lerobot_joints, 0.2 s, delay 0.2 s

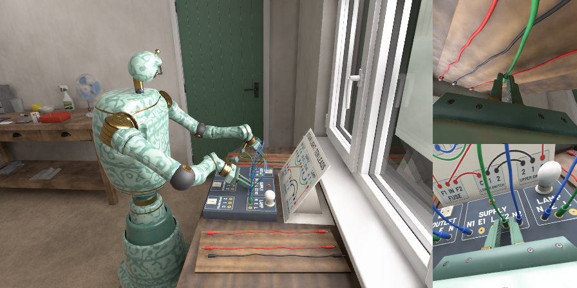R joints 68 18 -96 97 31 -93 -57, 561 -35 68, 82 0 -57, 0 -100 0, 19. L joints 40 31 -29 82 40 -91 80, 615 375 41, 48 30 -82, -53 85 0, 11. Torso joints 315. Base. Camera 623 -1115 717, -17 91 -37, 98 16 -7
{"right_j1.pos": 67.7, "right_j2.pos": 17.9, "right_j3.pos": -96.2, "right_j4.pos": 96.5, "right_j5.pos": 30.9, "right_j6.pos": -93.5, "right_j7.pos": -56.6, "right_grip.pos": 17, "left_j1.pos": 39.7, "left_j2.pos": 31.1, "left_j3.pos": -28.7, "left_j4.pos": 81.6, "left_j5.pos": 39.8, "left_j6.pos": -91.1, "left_j7.pos": 80.1, "left_grip.pos": 10, "t1.pos": 315.1, "forward.pos": 0.0, "left.pos": 0.0, "turn_left.pos": 0.0}

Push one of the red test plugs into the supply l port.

{"right_j1.pos": 69.1, "right_j2.pos": 24.4, "right_j3.pos": -89.0, "right_j4.pos": 111.6, "right_j5.pos": 50.6, "right_j6.pos": -105.9, "right_j7.pos": -58.0, "right_grip.pos": 17, "left_j1.pos": 44.8, "left_j2.pos": 35.1, "left_j3.pos": -30.5, "left_j4.pos": 95.1, "left_j5.pos": 53.3, "left_j6.pos": -108.3, "left_j7.pos": 66.9, "left_grip.pos": 0, "t1.pos": 314.6, "forward.pos": 0.0, "left.pos": 0.0, "turn_left.pos": 0.0}
